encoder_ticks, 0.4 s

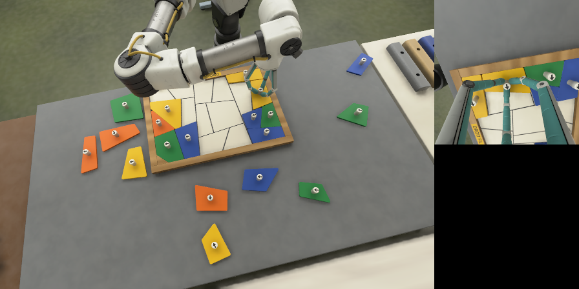R joints 94 56 -75 121 -87 101 -53, 430 -181 29, 1 0 -100, 46 -89 1, 11, tips 0 -11 199, 10 7 199, -11 7 199. Torso joints 230. Base. Camera 743 -565 700, -33 20 -92, 58 81 -4
3118,2689,1197,3425,1054,3198,1448,11,0,-11,199,10,7,199,-11,7,199,230,0,0,2048

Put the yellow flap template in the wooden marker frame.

3117,2689,1196,3426,1052,3197,1449,18,0,-16,199,14,9,199,-15,9,199,230,0,0,2048
